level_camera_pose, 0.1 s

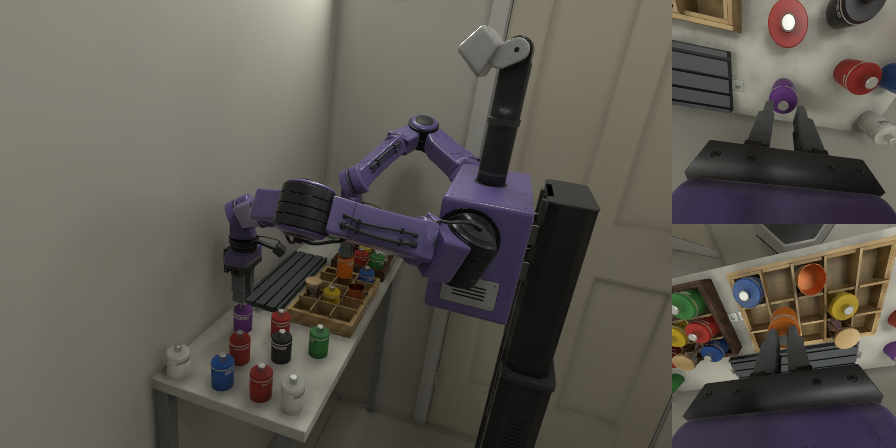R 79 541 1206, 0 100 0, -33 0 -94, 15. L -177 581 995, 0 100 0, -33 0 -94, 30. Base. Camera 677, 3 36 93, 100 -9 0
R520635551500600500467500406015 L456645499500600500467500406030 B500500500

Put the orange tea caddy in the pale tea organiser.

R520637551500600500467500406009
